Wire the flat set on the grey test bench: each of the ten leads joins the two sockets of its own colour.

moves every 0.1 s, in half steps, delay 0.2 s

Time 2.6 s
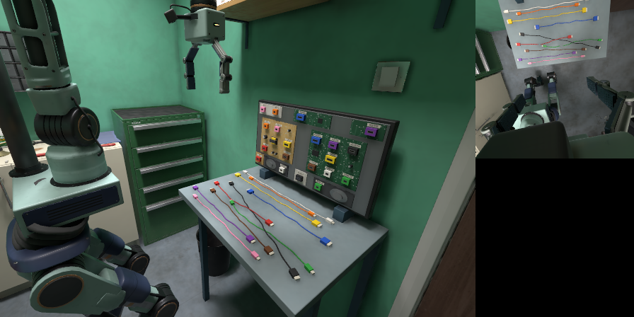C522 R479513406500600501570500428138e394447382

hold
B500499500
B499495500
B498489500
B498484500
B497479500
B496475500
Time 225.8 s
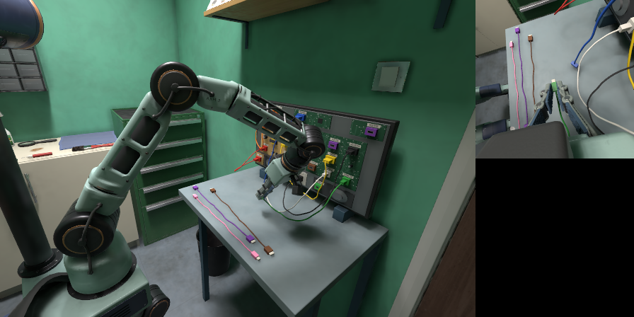C522 R526596417472582549586500550012e467507367

R522478498500536500500
R524480498500536500500
R526480499500536500500
R526480499500536500500
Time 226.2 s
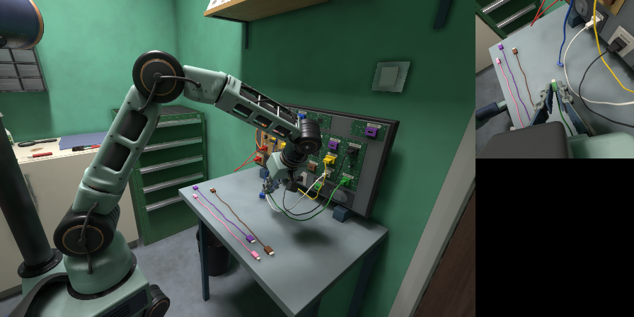C522 R531592417484582555596500528012e462503364

R526482499500536500500
R526484499501538498500
R526486499501538498500
R527488502500538500500
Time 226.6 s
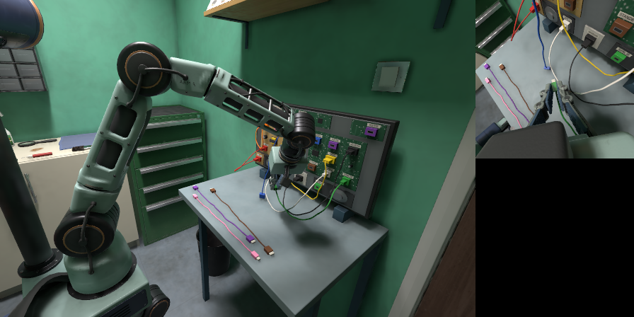C522 R537588417500582557600500500012e456500363

R529490502500536500500
R532490501500536500500
R532490501500538500500
R533494504500538500500
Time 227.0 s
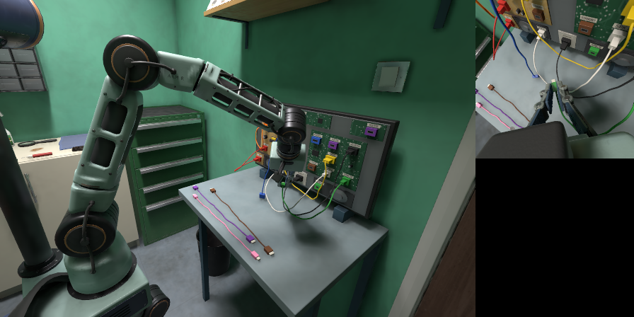C522 R543586417516582555596500472012e451498363

R534496506500536500500
R537496505498536499500
R536498507498538499500
R537500510501538498500
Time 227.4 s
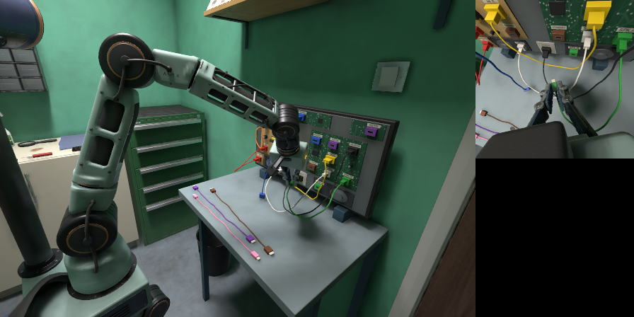C522 R552584418532582547582500443012e449497365

R541504511501536498500
R544510512500536500500
R546524519500528500500
R547538522500518500500
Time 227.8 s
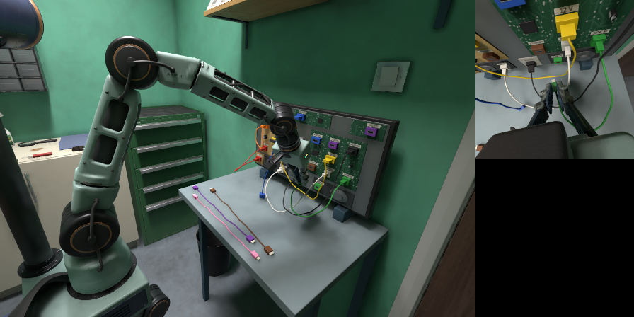C522 R559585420543582538566500425012e450499371

R539542521
R523536517
R510520508501500498500
hold
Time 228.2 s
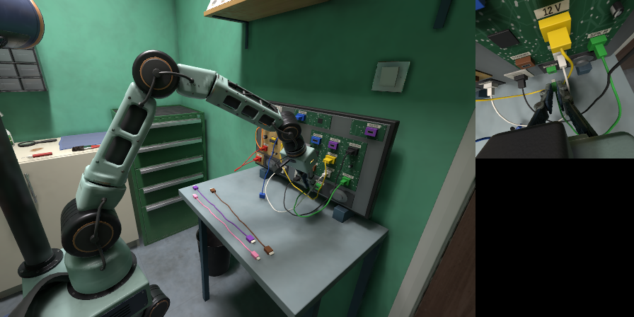C522 R568593425546582535560500420012e457504378

hold
R500500500
hold
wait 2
R507500505
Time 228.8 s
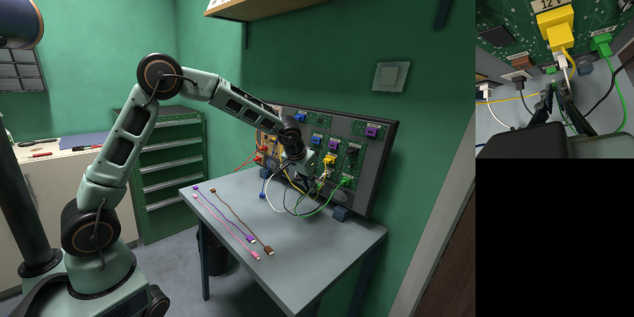C522 R568594425546582535560500420012e458504378

R512500507499502502500
R514502508e509512516
R514500509e508510514
R513500511e509510510
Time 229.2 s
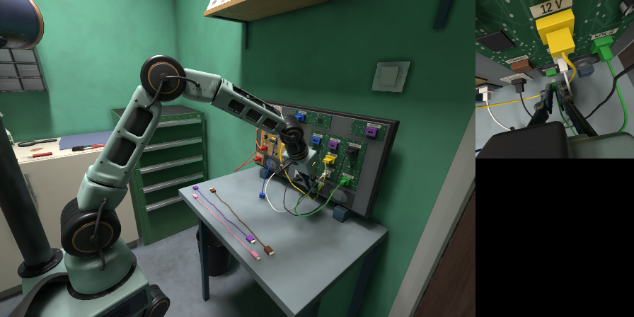C522 R570594426545582534559501420012e460506380

R512498509e508508507
R507502505
hold
hold
